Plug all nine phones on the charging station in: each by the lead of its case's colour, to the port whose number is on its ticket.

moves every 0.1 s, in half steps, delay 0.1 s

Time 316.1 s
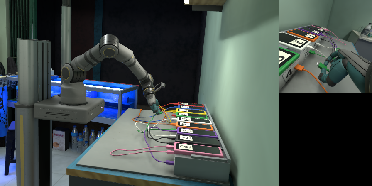C510 R535582568549587488477499403003t515528590i516548592m505538553e469502555

R543502502
Rt501505498i501494497
Rt501503499i501496498
Rm500500501
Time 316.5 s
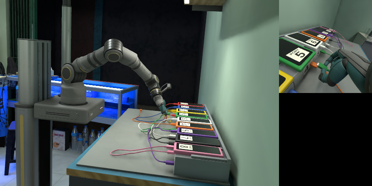C510 R542582570549587489480499402003t514528590i515548592m505538553e471504556

hold
hold
R512500497504502509500
R522498494506506517500
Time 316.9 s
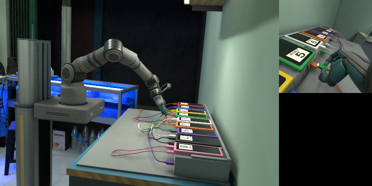C510 R542582570549587490480499402003t514527590i516548592m505538554e471504556

R528498493506508522500
R525496492504508518500
R518498496
R514498496
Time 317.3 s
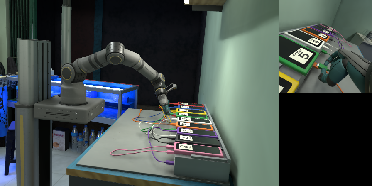C510 R546582569538592491476500403003t514527590i516548592m505538554e474508558

R510500498
R510500498
R510500498
R510498498
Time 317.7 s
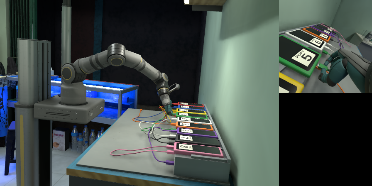C510 R548582568538592491476500403003t514527590i516548592m505538554e475509559

R509498496
R509498496
R510500498
R508500498
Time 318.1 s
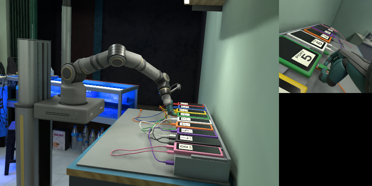C510 R550582568538592490476500403003t514527590i516548592m505538554e475510559

R506500499
Rt501504498i501495497m500499501
hold
Rt502506498i501494497m500500499
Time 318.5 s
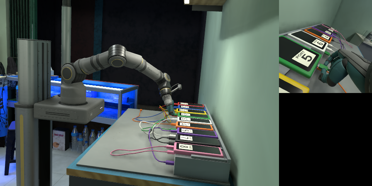C510 R550582568538592490476500403003t514528590i516549592m505537554e475511560

Ri501493497
Rt502509496i501490495
Rt503516492i503484490m500500501
R504500498500502500500t504521487i505479484m500500501
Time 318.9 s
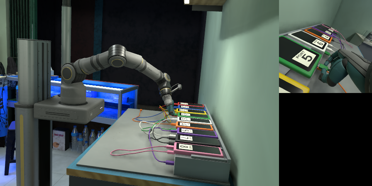C510 R550582568538592490476500403003t514528590i515549592m505537553e476511560

R504498500500506500500m500501500
R506498499500510500500t504522486m500500499
R511498499500512500500i505478483
R513498498502514499500
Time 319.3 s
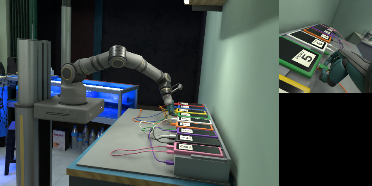C510 R551582568537592489471500404002t513528590i515549593m505538553e476512561

R513500498502516499500
R513500498504514498500
R512502497504510498500
hold
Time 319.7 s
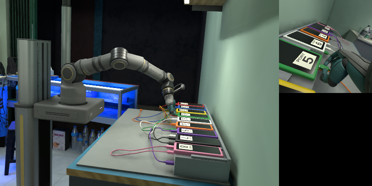C510 R552582568536592487463501407002t511529590i515549593m505538553e478514563

R505500497
hold
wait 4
Rt507522486
Rt505514493i503485491
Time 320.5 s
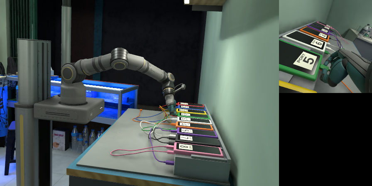C510 R552582568537592487463502407002t511529590i515549593m505538553e478514563

R501500497t501502499i500497499
Rt500499500i500501500
Rt500498500i500502500
R500500500t500497500i500502500
R496500500499496498500t500497500i500502500
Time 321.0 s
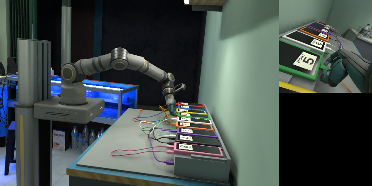C510 R552582568537592487463502407004t511527590i515551593m505538553e478514563

R489500501497488495500t501497500i500505499m500499503
R483502501494478487500t502499500m500499506
R478502501493472486500t503500501i500502499m500499506
R477504502493470486500m500500505
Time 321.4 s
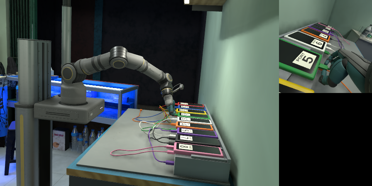C510 R551583568542590489471501404009t512525590i515555592m505536557e475510560

R480504500496476486500i500499499m500500504
R487502502498484492500t501500500
hold
hold
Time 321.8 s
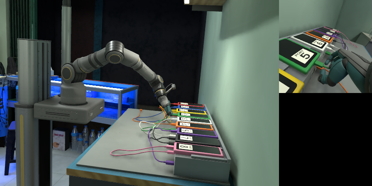C510 R548583569550586493484501401008t514525591i515555591m505536562e472506557

hold
R498500496498502501500t500501500i500499500
Rt500504500i500495500
R500502496
Ri500495500
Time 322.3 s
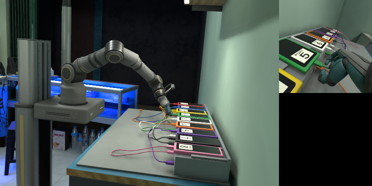C510 R548583568549587492484500401005t515527591i515552592m505536562e472506557

R503500496i501495500
Rt500501499i501495500
Rt500503500i501495500
R502500499t500501500i499500500
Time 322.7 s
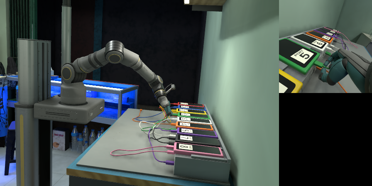C510 R548583568549587492484500401000t515529591i516547592m505536562e472506557

R506500499502502499500t501507497i501493496m500500499
R509500500t502513493i503488492m500500497
R511498499504506500500e506514499
R513500500504508500500t502514492i503487492m500500497
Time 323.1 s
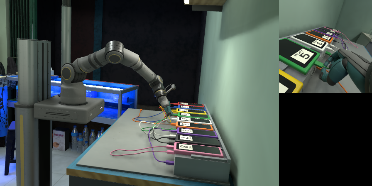C510 R548583568549587492483501401000t514530591i516546591m505536560e473507557

R517500499506512499500t502515491i503486491m500500497
R520498500506512499500t503517489i504484489
Rt503519488i504483488m500500497
R519500498502504499500
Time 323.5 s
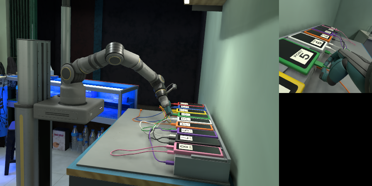C510 R548583569549587492476504403000t514530590i516546591m506536557e473508557

Rm500500497
hold
hold
R509500500t503516490i503485490m500501500
R502500499t502507496i501494496m500500503
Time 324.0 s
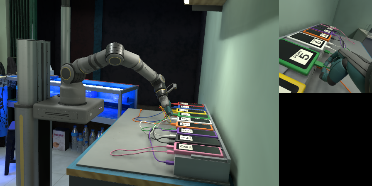C510 R548583569549587492475505403000t514531590i516546591m506536554e474508557

R500500500t501497499i499506500m500501506
R498498501500500500500t501493500i499510500m500500508
R484486503t501491501i499510501m500500505
R466474507t500494501i499507501
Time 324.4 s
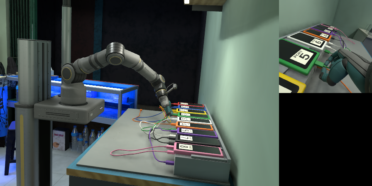C510 R548583569549587492476505403005t515527590i515553591m506537561e473507557

R449466528500490500500i500502500m500500501
R441466552500478500500
R442476578498458501500i500499500e469456499
R447486594498442501500e471462500
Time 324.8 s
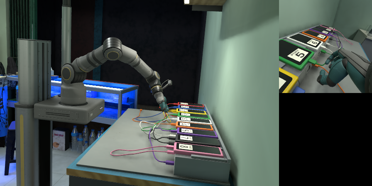C510 R540578575550586496484505401011t515523591i515557591m506537562e467499556

R452496605498430501500e477468502
R451500607498428501500t500501500e478470504
R452500609498426501500e480476505
R452500609498426501500e482480504
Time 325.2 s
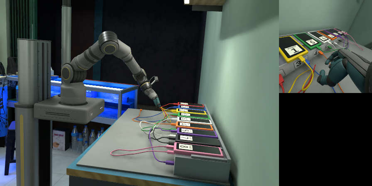C510 R531577594548587515524503403011t515523591i514556591m506537562e463494557

R454500608498424501500e486484504
R454500608500424500500e490488502
R454500608499424498500e495492503
R454500608499426498500e500498504
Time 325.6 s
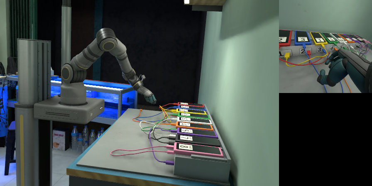C510 R522577615536587534565502424011t515523591i514556591m506537562e462492558

R454508608499426498500e509506505
R457520605502426499500e520518506
R461540591502434499500e535534508
R468558577502446499500e546548514
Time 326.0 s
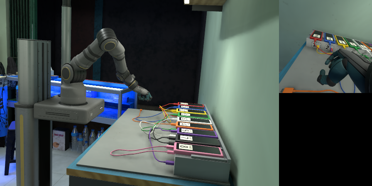C510 R513579634519587546592500461011t515523591i514556591m506537562e465494560

R476564558500466500500e549554519
R482560542500482500500
R491538522
hold
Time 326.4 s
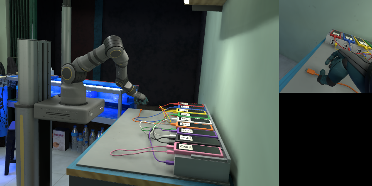C510 R509590644510587549598500480011t515523591i514556591m506537562e472503563

hold
R499500498
hold
R501502502
R504516518498494496500
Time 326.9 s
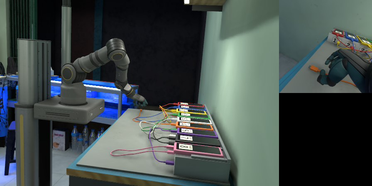C510 R508591645510587549598500480011t515523591i514556591m506537562e473503564

R508532536497490493500
R508544536495490494500
R507542525497494495500
R504528509
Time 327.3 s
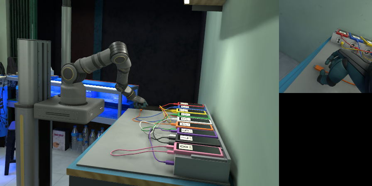C510 R509597651510588547599497485010t515523591i514556591m506537562e477509569

R501514502499498498500
hold
hold
Rt499499501
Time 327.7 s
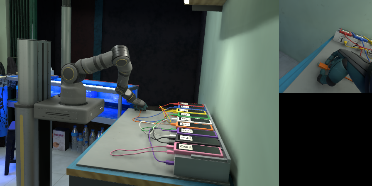C510 R509599651510588547599495486010t515524590i514556591m506537562e478510570

Rt498498501
Rt499501501i500497500
Rt499503501i500495500
R501500497
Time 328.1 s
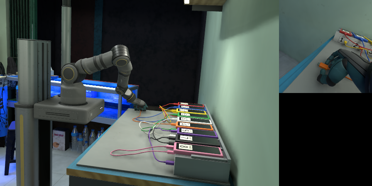C510 R509599651510588547599496487008t515525590i515554592m506537562e478510570

Rt499503501i501495500
Ri501495500
Rt499503500i501495500
Rt499499499i500499499
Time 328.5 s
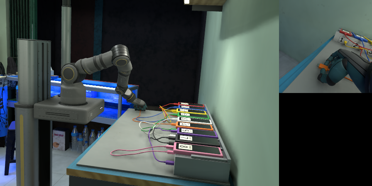C510 R509599651510588547599495487004t516527591i515549592m506537562e478510570

Rt499502498i500497497m500500499
Rt500506497i501495496m500500497
Ri501494497
Rt500507497i501493497m500500497
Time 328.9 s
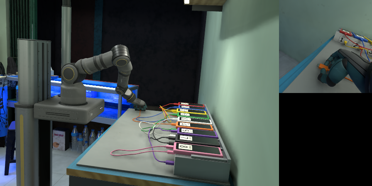C510 R510599651510588547599495486003t516527590i516548591m506537560e478510570

Rm500500497
R501496497t500508497
R500478496m500500497
R502456490500502500500t500507498i501494498e483468484
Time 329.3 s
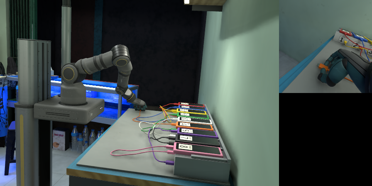C510 R510599651510588547599495486003t516527590i515548591m506537557e478510570

R504426476501508502500t500504499i501496499m500500498e465444472
R507406459501514502500t500503499i501497499m500501498e448426465
R514402436503526501500e436420462
R519414418502536499500t500504498i501496497e431428462
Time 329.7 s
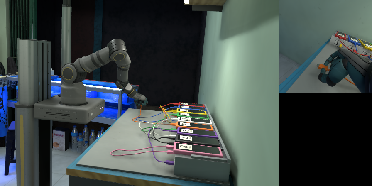C510 R511586646512588546598496481003t515527590i516548592m506537554e470498564

R525442398502546499500t500505498i500495497e441448464
R528468387501548502500e450466464
R530488377501550502500t500506497i501494497m500500499e459478464
R530498371501550502500t500507497i501493496e462484467
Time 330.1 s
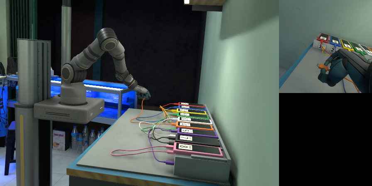C510 R515576629524587543589497455003t515527590i515548592m506538554e460490557

R527500370501550502500i501494497e465486468
R526500368503550501500t501504498i501496498e466488470
R525500366502550499500e467490472
R519502363500550500500t501503499i501497498m500500501e466492474
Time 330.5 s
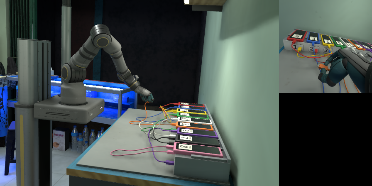C510 R521576605535587535572498430003t515527590i515548592m506538553e453488552

R514502361500550500500t500503499e465494477
R507500361500550500500m500500502e465494477
R506498362502550499500e467494478
R502500364502550499500e473498480
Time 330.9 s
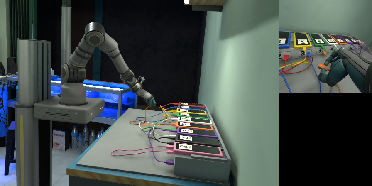C510 R523576581544587523548499412003t515527590i516548591m506538554e447487547

R502500364502550499500e477500480
R500500365500550500500e483504482
R501500367500550500500e489508481
R502502369500550500500e494514478
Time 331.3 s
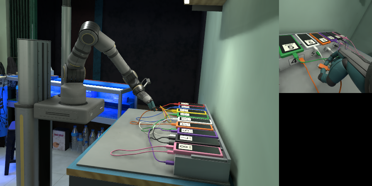C510 R524576556550586509519500402003t515527590i516548591m506538555e443487544

R505504371502550499500e501520475
R511510373502546499500e510528473
R527524392500538500500e528544471
R545538417499526498500
